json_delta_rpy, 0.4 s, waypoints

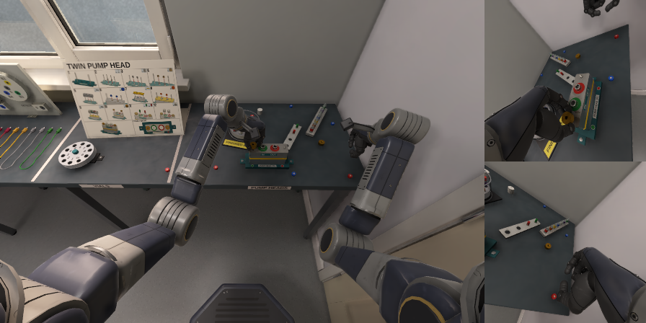R 550 -363 128, -1 1 -100, 97 -24 -1, 5, tips 17 32 107, 18 62 108, 6 43 74, -9 40 66, -21 39 59. L 603 -40 102, -1 0 -100, -66 75 1, 21, tips 15 -27 125, 25 -63 126, 7 -64 125, -10 -40 60, -22 -40 54. Base. Head 0 52. Camera 110 -1 636, 61 0 -79, 0 -100 0

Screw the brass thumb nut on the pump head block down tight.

{"right": {"position": {"x": -0.6, "y": -0.1, "z": 0.3}, "grip": 0.05, "thumb": {"thumb_x": 0.1, "thumb_y": 0.5, "thumb_z": -0.9}, "index": {"index_x": 0.0, "index_y": -0.1, "index_z": 0.0}, "middle": {"middle_x": -0.1, "middle_y": 0.1, "middle_z": 0.2}, "little": {"little_x": 0.2, "little_y": 0.0, "little_z": 0.1}}, "left": {"position": {"x": -0.8, "y": -0.3, "z": -0.5}, "rotation": {"roll": 0.5, "pitch": -0.4, "yaw": 49.3}, "grip": 0.28, "thumb": {"thumb_x": 0.2, "thumb_y": 1.7, "thumb_z": -0.1}, "index": {"index_x": -0.5, "index_y": -4.4, "index_z": -0.4}, "middle": {"middle_x": 0.0, "middle_y": -2.9, "middle_z": 0.0}, "ring": {"ring_x": 0.0, "ring_y": -0.1, "ring_z": 1.2}, "little": {"little_x": 0.1, "little_y": 0.0, "little_z": 1.2}}, "base": {"forward": 0.1, "left": 0.0, "turn_left": 0.0}}
